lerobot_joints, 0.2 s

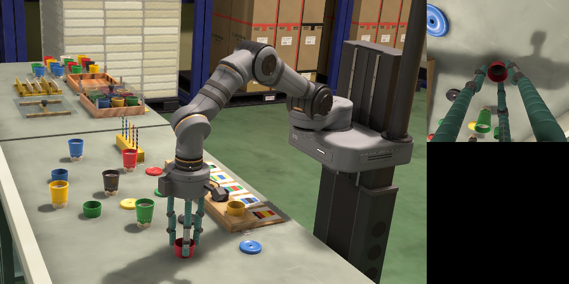R joints -28 9 55 75 -16 59 23, 631 224 34, 0 0 -100, 34 94 0, 49. Torso joints 787. Base. Camera 1114 1258 706, -44 -83 -34, -89 45 6
{"j1.pos": -28.3, "j2.pos": 9.3, "j3.pos": 54.7, "j4.pos": 75.0, "j5.pos": -15.6, "j6.pos": 58.6, "j7.pos": 23.1, "grip.pos": 38, "t1.pos": 786.8, "forward.pos": 0.0, "left.pos": 0.0, "turn_left.pos": 0.0}

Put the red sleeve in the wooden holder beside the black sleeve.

{"j1.pos": -27.9, "j2.pos": 12.3, "j3.pos": 47.3, "j4.pos": 88.6, "j5.pos": -13.4, "j6.pos": 51.3, "j7.pos": 21.8, "grip.pos": 37, "t1.pos": 786.8, "forward.pos": 0.0, "left.pos": 0.0, "turn_left.pos": 0.0}
